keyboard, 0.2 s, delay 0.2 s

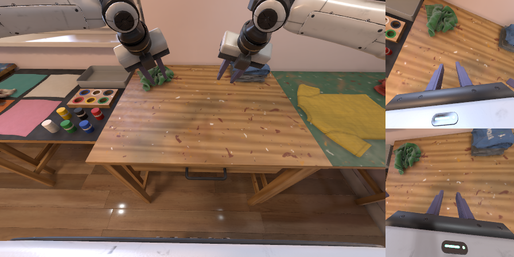R 123 277 471, -11 85 51, 97 20 -12, 40. L -127 276 469, 4 85 53, 90 -26 35, 38. Base. Camera 1304, 0 77 63, 100 0 0

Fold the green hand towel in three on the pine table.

B 53 0 0.0
